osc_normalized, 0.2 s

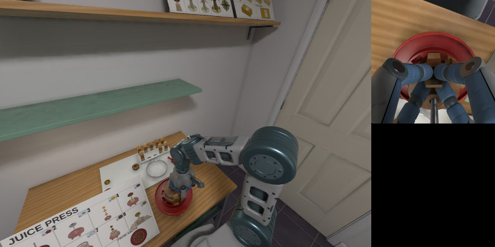R 325 -73 157, 1 1 -100, 46 89 1, 13, tips 0 -14 157, 15 0 156, 0 18 156, -18 0 157. Base. Camera 14 114 782, 69 -46 -55, -55 -83 0

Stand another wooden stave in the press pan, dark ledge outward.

[0.000, -0.001, -0.046, 0.000, 0.000, 0.000, 1.00, 0.000, 0.000, 0.000, 0.000, 0.000, 0.000, 0.000, 0.000, -0.006, 0.000, 0.000, 0.000, 0.000, 0.000, 0.000]
